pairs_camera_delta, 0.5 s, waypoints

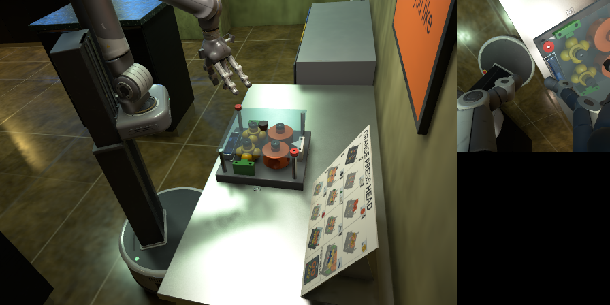R -32 -269 1263, 15 77 63, 66 39 -64, 35, tips 0 -30 176, 30 125 157, 0 27 178, -30 122 159. Base. Camera 863, -14 -76 -63

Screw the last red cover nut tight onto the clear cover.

position x=-5 y=-3 z=-2 rotation rx=+0.1 ry=-0.4 rz=+0.4 grip=-1 thumb thumb_x=+0 thumb_y=+0 thumb_z=+0 index index_x=+0 index_y=+0 index_z=+1 middle middle_x=+0 middle_y=+0 middle_z=+0 ring ring_x=+0 ring_y=+3 ring_z=-3 | base forward=+0 left=+0 turn_left=+0.0
